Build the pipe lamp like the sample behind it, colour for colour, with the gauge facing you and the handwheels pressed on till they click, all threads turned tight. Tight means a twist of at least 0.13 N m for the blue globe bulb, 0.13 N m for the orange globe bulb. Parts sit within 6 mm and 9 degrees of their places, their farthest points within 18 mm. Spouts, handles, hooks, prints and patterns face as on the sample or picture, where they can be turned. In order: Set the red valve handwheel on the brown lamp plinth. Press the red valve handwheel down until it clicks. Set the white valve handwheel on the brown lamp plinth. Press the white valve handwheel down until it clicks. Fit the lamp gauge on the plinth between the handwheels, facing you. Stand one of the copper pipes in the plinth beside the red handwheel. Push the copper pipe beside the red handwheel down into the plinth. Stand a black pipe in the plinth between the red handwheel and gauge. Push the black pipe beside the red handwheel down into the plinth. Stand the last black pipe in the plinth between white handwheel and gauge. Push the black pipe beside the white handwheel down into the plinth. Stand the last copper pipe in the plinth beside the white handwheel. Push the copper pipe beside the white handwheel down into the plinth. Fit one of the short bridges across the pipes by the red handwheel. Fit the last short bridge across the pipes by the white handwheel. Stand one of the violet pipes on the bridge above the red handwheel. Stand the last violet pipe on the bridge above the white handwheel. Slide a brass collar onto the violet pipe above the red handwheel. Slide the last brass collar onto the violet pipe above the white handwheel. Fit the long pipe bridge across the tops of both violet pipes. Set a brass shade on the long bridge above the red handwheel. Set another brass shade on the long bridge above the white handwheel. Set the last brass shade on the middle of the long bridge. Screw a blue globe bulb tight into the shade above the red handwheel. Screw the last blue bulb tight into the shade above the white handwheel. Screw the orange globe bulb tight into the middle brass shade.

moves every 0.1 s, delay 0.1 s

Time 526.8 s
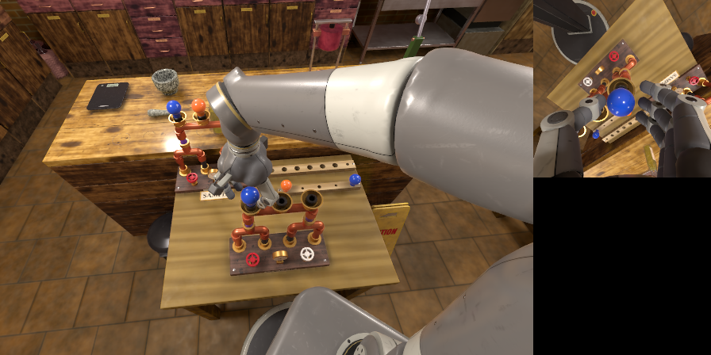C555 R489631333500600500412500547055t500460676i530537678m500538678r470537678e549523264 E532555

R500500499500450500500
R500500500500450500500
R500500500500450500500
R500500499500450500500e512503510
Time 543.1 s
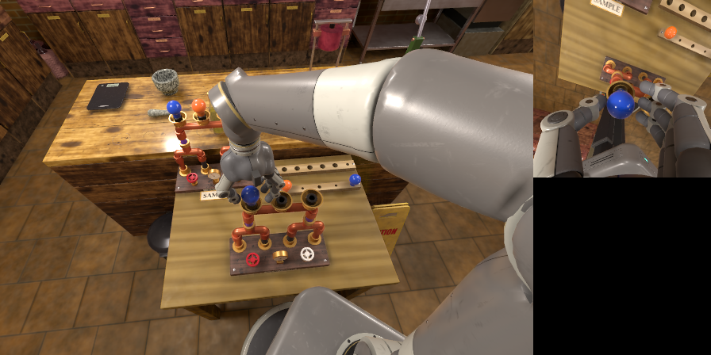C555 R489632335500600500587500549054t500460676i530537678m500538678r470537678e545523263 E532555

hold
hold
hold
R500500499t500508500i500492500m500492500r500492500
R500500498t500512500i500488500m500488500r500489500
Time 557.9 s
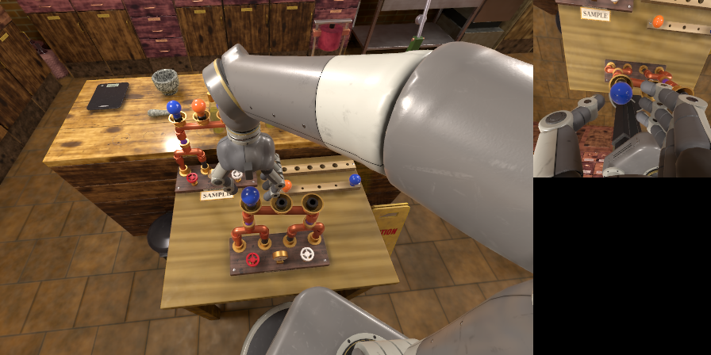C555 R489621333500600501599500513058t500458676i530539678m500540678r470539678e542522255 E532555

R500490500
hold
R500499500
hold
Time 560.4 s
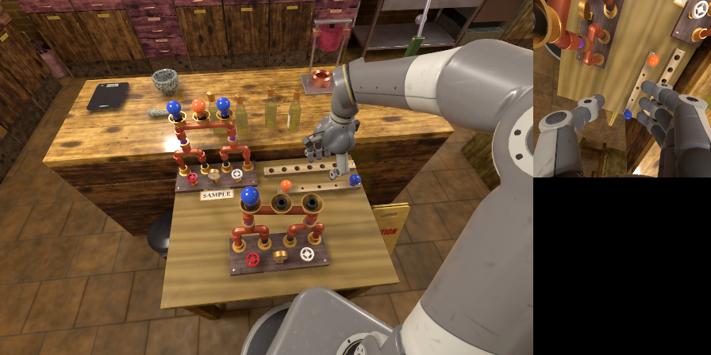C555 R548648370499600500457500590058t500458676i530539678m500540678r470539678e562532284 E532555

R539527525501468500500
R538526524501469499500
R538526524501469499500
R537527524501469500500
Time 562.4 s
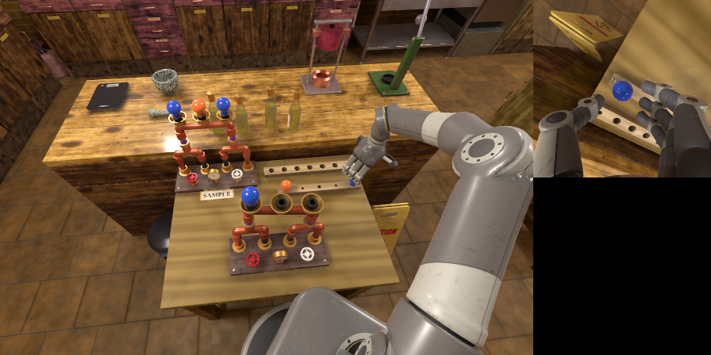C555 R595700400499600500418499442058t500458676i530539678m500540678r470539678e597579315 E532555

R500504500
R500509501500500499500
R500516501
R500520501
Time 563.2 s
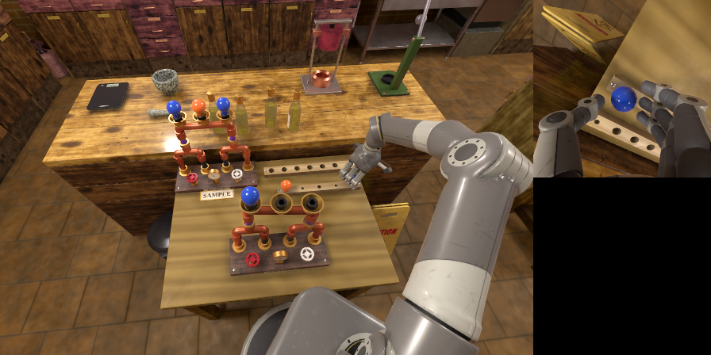C555 R595711400500600500418500442058t500458676i530539678m500540678r470539678e596587319 E532555

R501504500
R500501500
hold
hold
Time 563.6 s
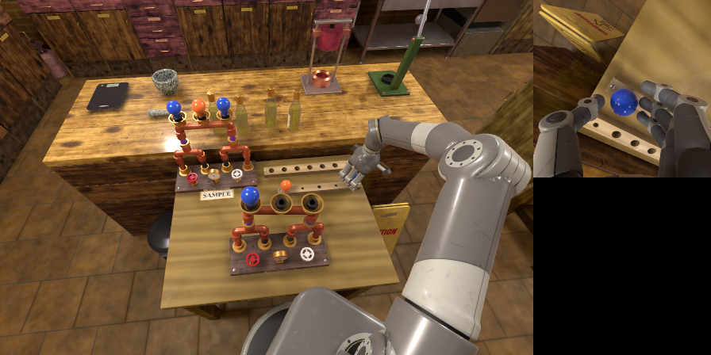C555 R595712400500600500418500442058t500458676i530539678m500540678r470539678e596587319 E532555

Rt500504500i500496500m500496500r500496500
R501499500t500512500i500488500m500488500r500489500
R501500499t500504500i500498500m500497500r500498500
Rt500508498i500496499m500496499r500496499
Rt500516495i500493498m500492498r500493498
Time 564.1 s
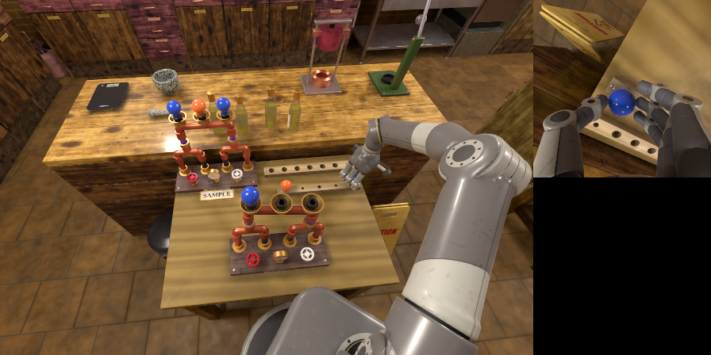C555 R596712400500600500418500442045t500465676i530532678m500533678r470532678e597587319 E532555

Rt500529490i500484496m500484496r500484496
Rt500527490i500485497m500482496r500486497
R500499500t500524491i500489497m500476494r500489498
R500494500i500492498m500469491r500493499
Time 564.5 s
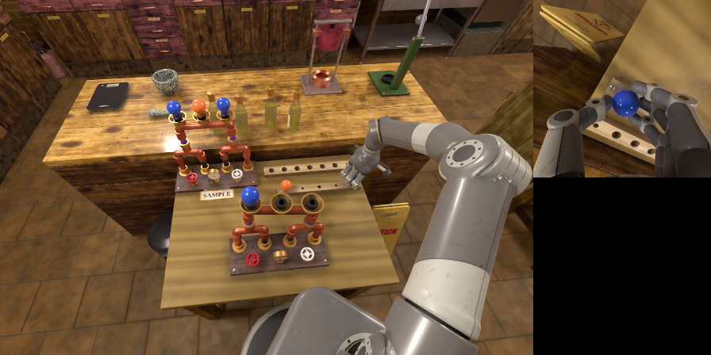C555 R596712400500600500418500442041t500474673i530521675m500538679r470521675e597587319 E532555

R499487499t500519494i500494499m500470492r500497500
R499475499501498500500t500516496i500497500m500477495r500500501
R499465499500496500500t500513496i500499500m500479495r500502501
R497455496500493500500t500511497i500501500m500481496r500503501e502474486
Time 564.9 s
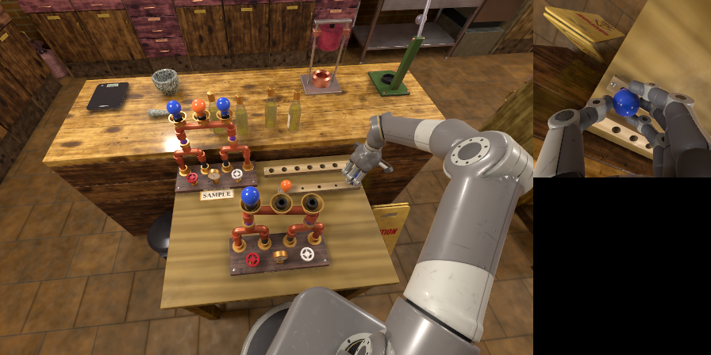C555 R595706400500600501419501441041t500474674i530519675m500538679r470518675e596583317 E532555

R493450493500490501500t500507498i500502500m500483496r500505501
R490449488499489500500t500504499i500504501m500484497r500506501
R485451484499489500500t500503499i500505501m500485497r500505501
R480455480499488500500t500502499m500486497r500503501
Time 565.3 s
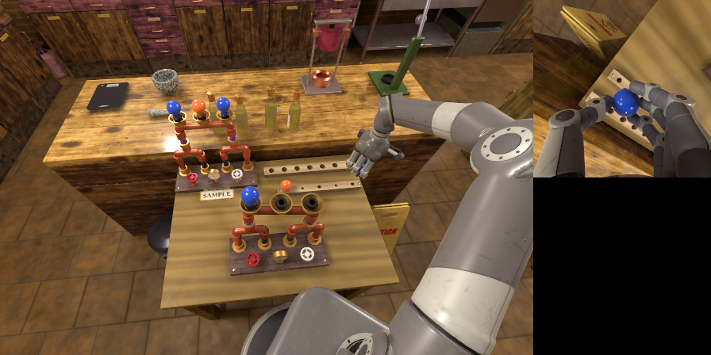C555 R592682396500600501430501429042t500472675i530521676m500538679r470523676e595565307 E532555

R478458476499488500500t500505499i500501501m500483496r500500501
R475461473499489501500t500510498i500498500m500482496r500498500
R472464471499490501500t500514496i500496499m500482496r500496499
R470467470499490500500m500483496
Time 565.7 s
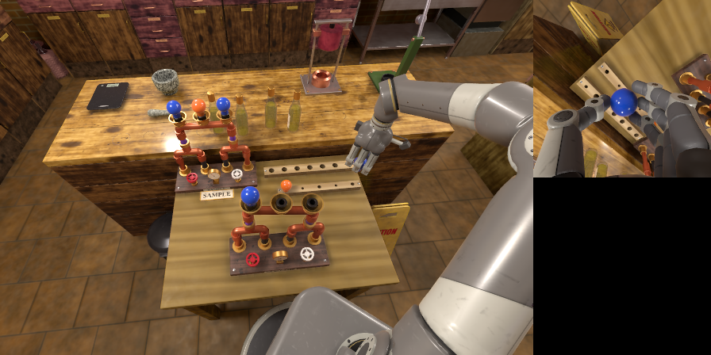C555 R583666387500600501441501419041t500469676i530523677m500535679r470523677e592553298 E532555

R469469469499490500500t500513497i500498500m500485497
R469470468499490501500t500510497i500500501m500486497r500501500
R469470468499490501500t500508498i500502501m500486497r500502501
R469469469499490501500t500505499i500503501m500487497r500503501
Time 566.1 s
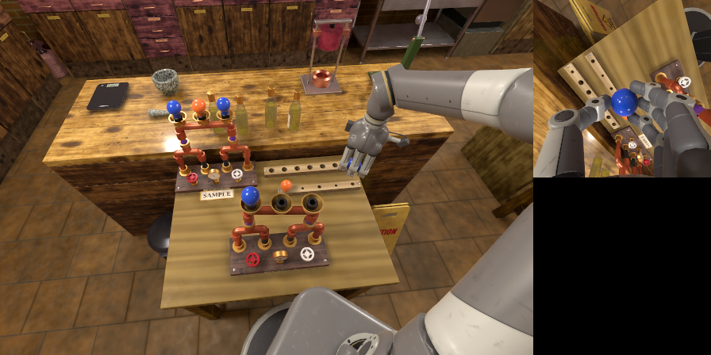C555 R568650371500600501457501410041t500471676i530521676m500536679r470521676e583537282 E532555

R469469469499490501500t500503499m500488497r500503501
R469469468499490500500i500503501m500489498r500503501
R470470469499490500500t500503499m500490498
R474474474499492501500t500506499i500501500m500488498r500501500e479486472
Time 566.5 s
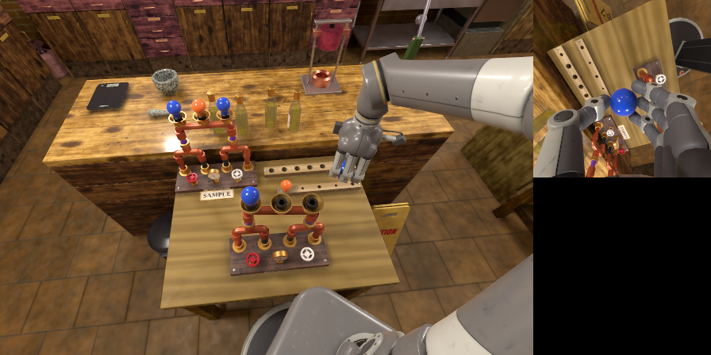C555 R554636357501600501471501404042t500469676i530524677m500534679r470524677e571527266 E532555

R478479478499494501500t500509498i500499499m500487497r500499499e494493478
R482482481499495501500t500510497i500498499r500498499e505497482
R481482480499494501500e509499483
R478481478499493501500e512500484
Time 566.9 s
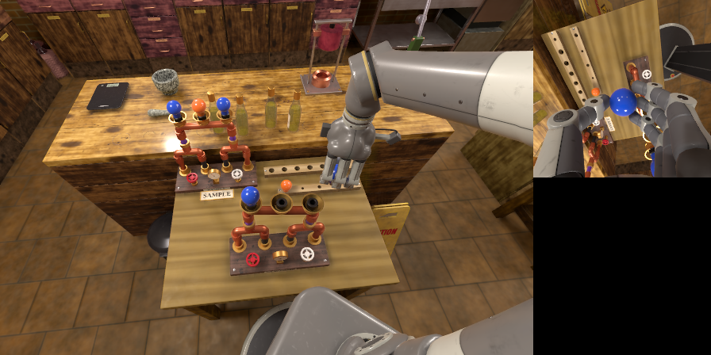C555 R545628349501600501480501402042t500469676i530523677m500534679r470524677e569524259 E532555

R477482477499493500500e520503487
R477487476499491500500e531508494
R477494476500488501500e536512501
R483502483500489501500e528511506
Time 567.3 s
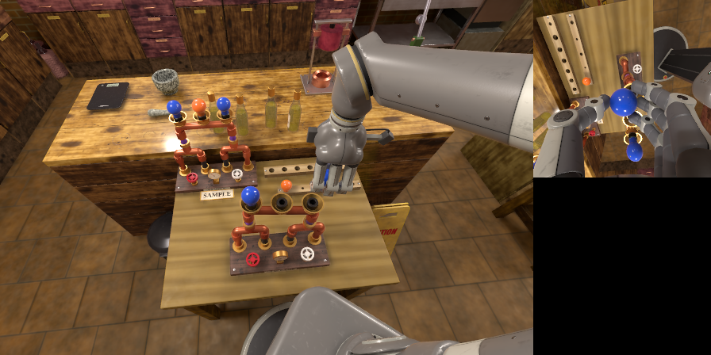C555 R535621338501600500492500400041t500469676i530523677m500534679r470523677e578526253 E532555

R492508492499492500500e517508509
R497507498499496500500e508505508
R499503500499499501500e503502503
Re501500501
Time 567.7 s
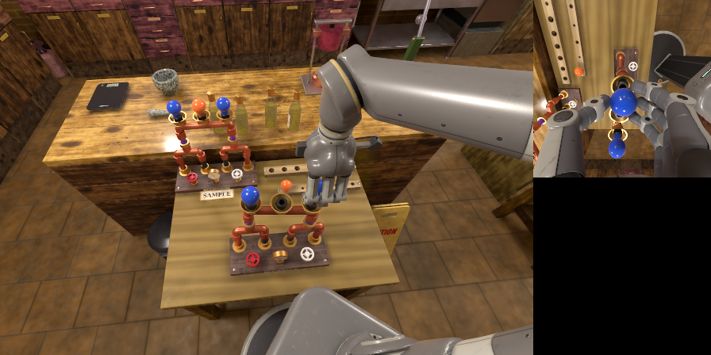C555 R530623333501600500504500400041t500469676i530523677m500534679r470523677e586529255 E532555

hold
hold
R501503500e503502502
R501506500e506504506
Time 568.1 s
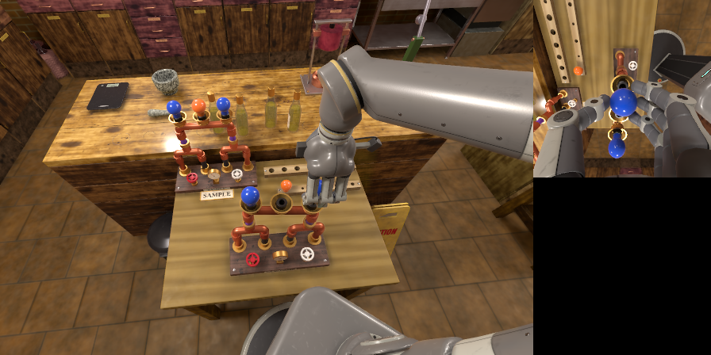C555 R530623334500600500505500400041t500469676i530523677m500534679r470523677e586529256 E532555

R500508501e508505508
R500509501e508505508
R500508500e505504505
R500507499e502502503
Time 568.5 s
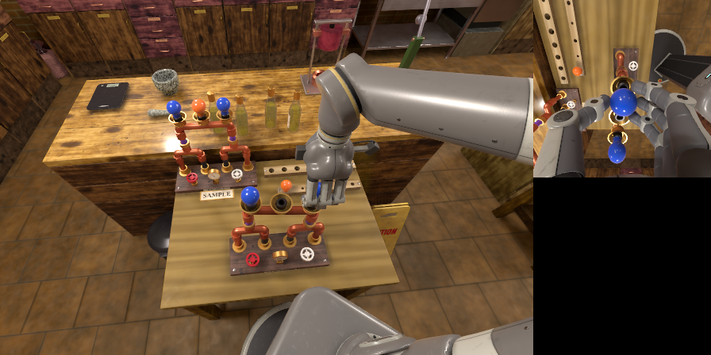C555 R530627334500600500504500400041t500469676i530523677m500534679r470523677e590532259 E532555

R500506499
R500506500
R500504500t500509498m500486497
Rt500509498i500499500m500484496r500499500
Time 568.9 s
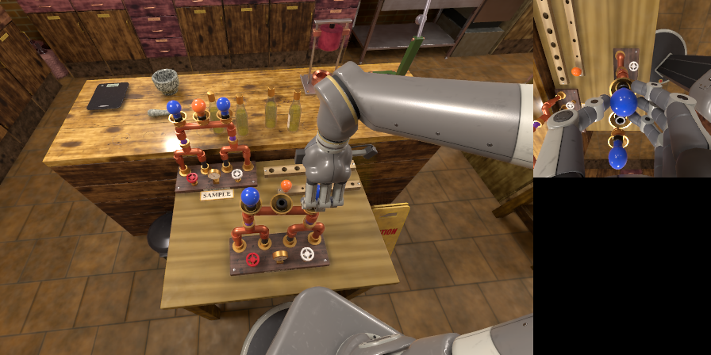C555 R530629334500600500505500400041t500470675i530523677m500535679r470523677e590532260 E532555

Rt500509498m500483496r500498500
hold
R501503499500501500500m500484496r500499500
R501503499499518500500t500508499m500486497
R501502499499541500500t500507499r500501500
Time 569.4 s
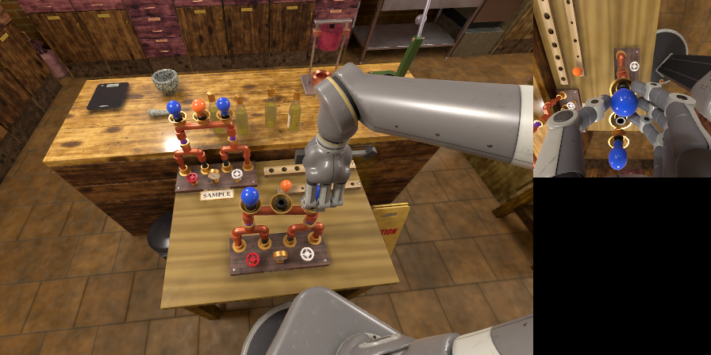C555 R530629334500600501504501400041t500470675i530522677m500535679r470522677e590532260 E532555

R501502500499552500500i500501500e469485486
R501503499499554500500t500506499m500487497r500502500
R501502499499554500500
R501502499500554500500m500485496e466488487
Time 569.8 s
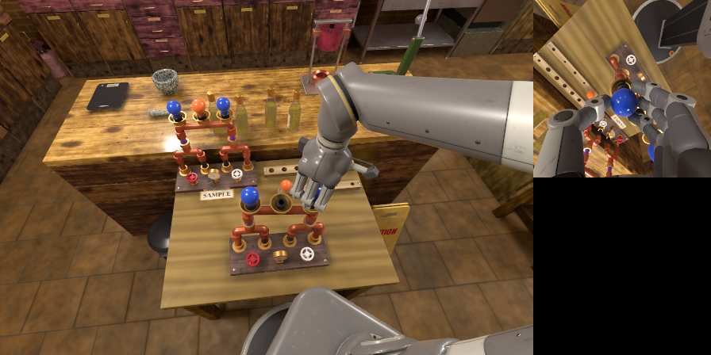C555 R531629334500600501438501422041t500470675i530523677m500535679r470523677e578526254 E532555

R501502499500554500500t500507499m500484496
R500502498500554501500t500508498r500499500
R500502498500553501500i500499500e477496492
R501502499499552501500
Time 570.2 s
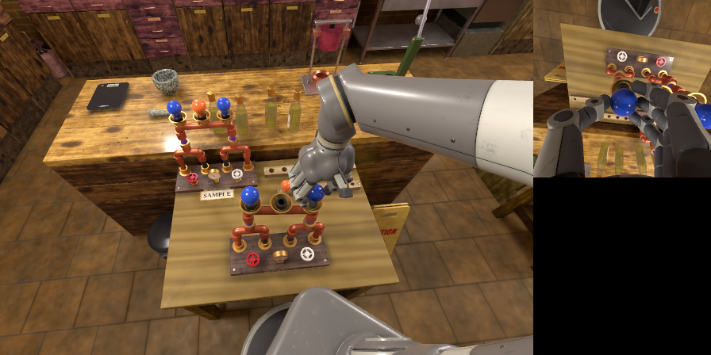C555 R531630334500600501400500504041t500470676i530523677m500535679r470523677e563522248 E532555

R499502499500551501500
R499502499500550501500
R500502499500549501500
R499501499500549500500e489499498
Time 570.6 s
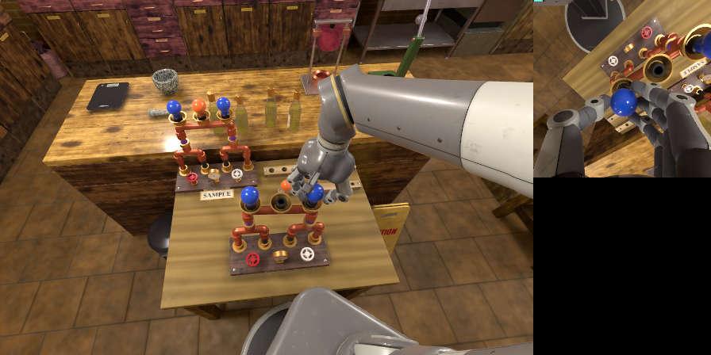C555 R531630334500600500425500566041t500470676i530522677m500535679r470523677e560521247 E532555

R499501500500549500500
R499501500500549500500
R499501500500549501500
R499501500500549501500
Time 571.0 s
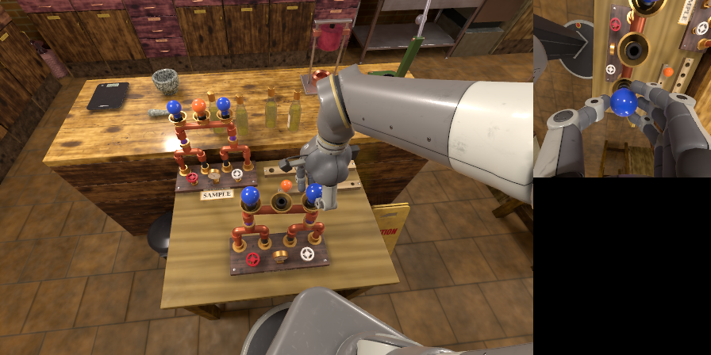C555 R531630333501600500490500600041t500470676i530522677m500534679r470523677e556521247 E532555

R499501501500549500500
R499501501500549500500t500507498i500501500m500486496r500501500e493499499
R499501501501548500500
R500501501501548500500
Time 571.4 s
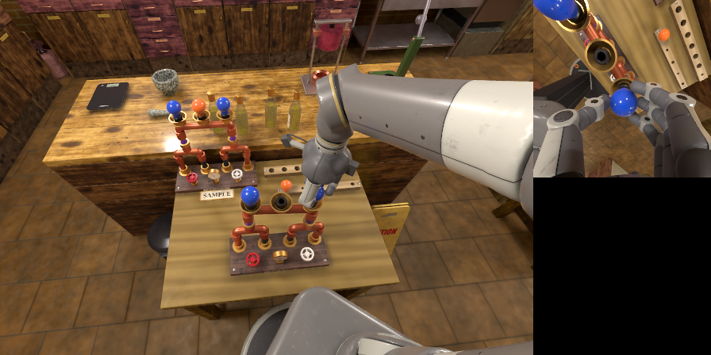C555 R530630334500600500562500579041t500470676i530522677m500534679r470523677e554521247 E532555

R500501501500549500500t500509498i500499500m500485496r500499500
R500501502500549500500t500512498i500498500m500484496r500498500
R500501502500548499500t500513497m500483496r500497500
R500500502500548499500t500511498r500498500
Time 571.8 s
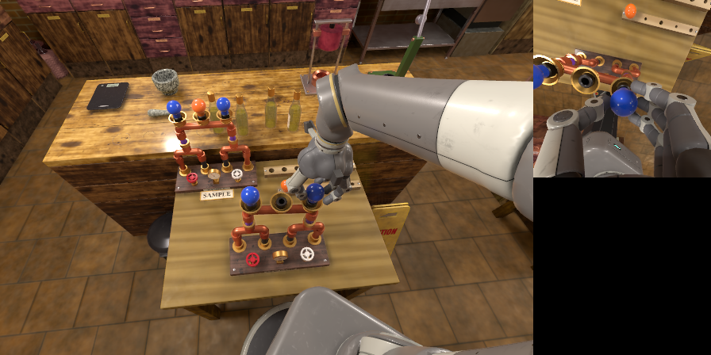C555 R530630334499600500599501515041t500470675i530522677m500534679r470523677e553521247 E532555

R501501502500549499500t500509498i500501500m500486496r500501500
R501501501500549500500t500506499i500502500m500487497r500502500
R501500501500548500500t500504499i500503500m500488497r500503500e495500500
R501500501500548499500t500503500i500503501m500489498r500503501
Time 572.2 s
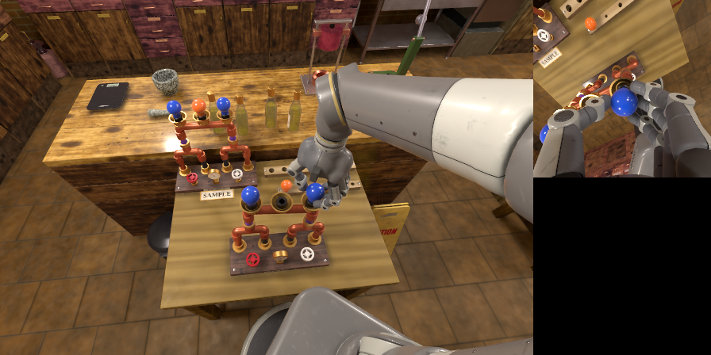C555 R530630335499600500582501443041t500470676i530522677m500535679r470522677e552520247 E532555

R501501501500549499500t500504499
R501501501500548500500t500507498i500500501m500486497r500500501
R501501500499533500500t500508498i500499500r500499500
R500500500499513499500t500507498m500487497
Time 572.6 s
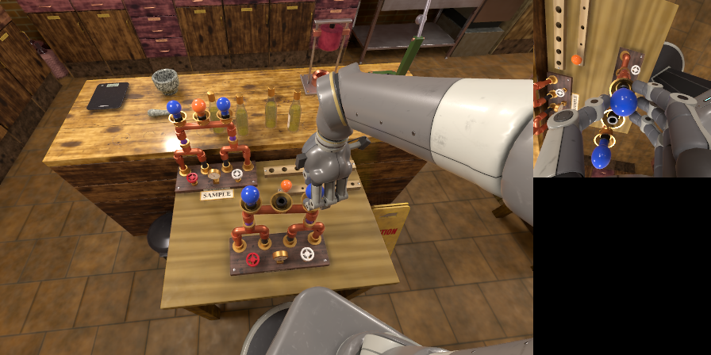C555 R530630336499600501515501401042t500469676i530524678m500534679r470524678e551520247 E532555

R500500500m500488497
R500500499500500500500t500506499r500501500
Rt500505499i500501500m500489497
R500501500m500490498
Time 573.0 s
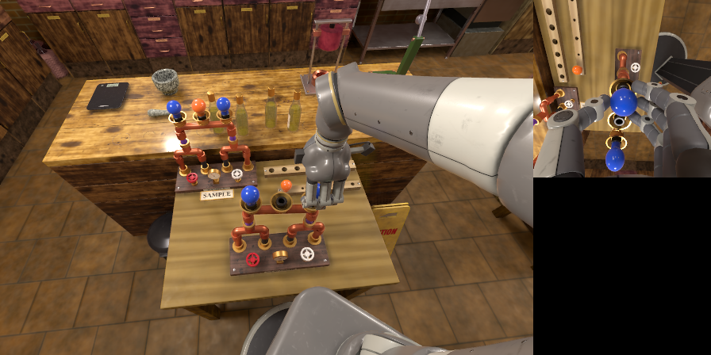C555 R530630335500600501509501400042t500469676i530524677m500535679r470524677e551520247 E532555

R500500500t500502500i500501500m500495499
R501499498t500499500m500501500
R501498498t500498500i500501500m500502500r500501500
R501498498t500497500i500503500m500503500r500503500
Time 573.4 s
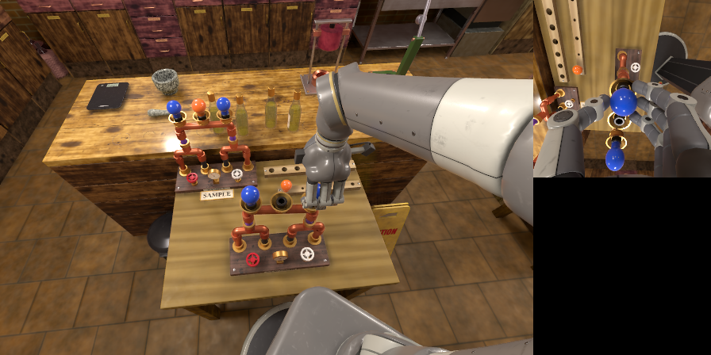C555 R531630335500600501509501400044t500468676i530525678m500536679r470525677e552520247 E532555

R500498499500485500500t500496500i500504500m500504500r500504500
R500499499500465500500t500493499i500511500m500506499r500511500
R501500500499454500500i500510500m500502499
R500500500499452500500t500496500m500498499r500508500
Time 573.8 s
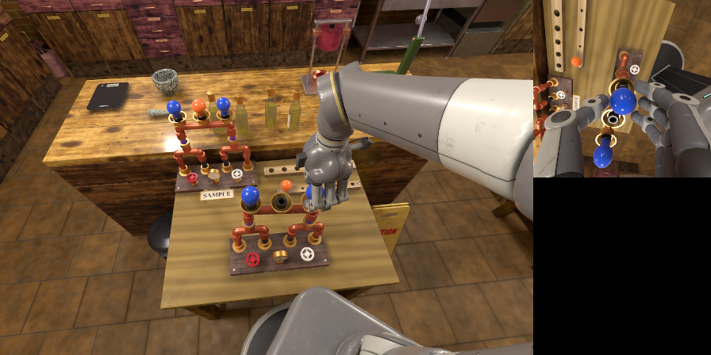C555 R531629335500600501535501406052t500464676i530530678m500540679r470530678e553521246 E532555

R500500500500452500500
R501500500500452500500
R501500500500452500500e499500500
R500500501500452500500
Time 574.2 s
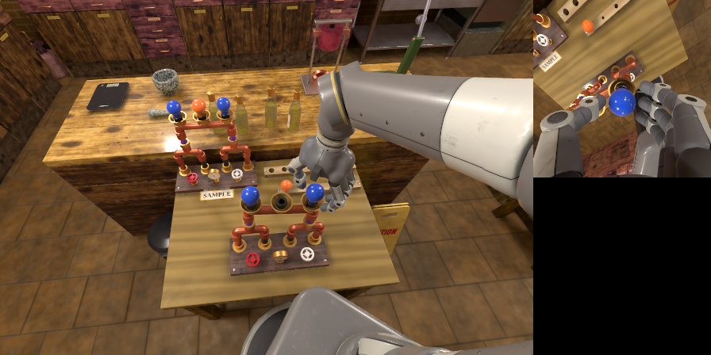C555 R531629335500600500593500464055t500460676i530537678m500538678r470537678e553521247 E532555

R500500501500452500500
R500500500500452500500
R500500500500452500500e501500500
R499500500500452500500
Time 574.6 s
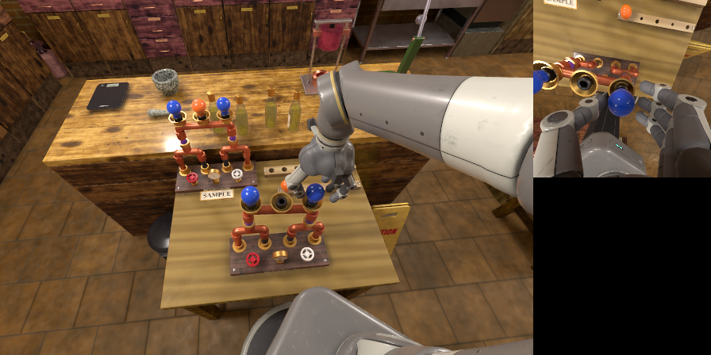C555 R531629335500600500596500528055t500460676i530537678m500538678r470537678e554521247 E532555

R499500500500452500500
R500500500500452500500e501500501
R501499500500452500500
R500499500500452500500
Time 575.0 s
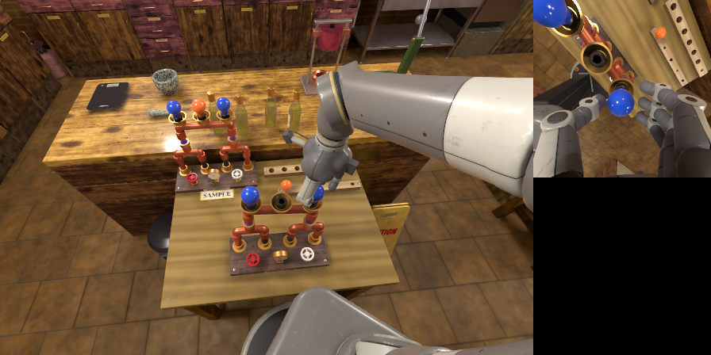C555 R530629335500600500551500586055t500460676i530537678m500538678r470537678e555521247 E532555

R499500500500452500500
R500500500500452500500e502501502
R500500500500451499500
R499500500500450499500
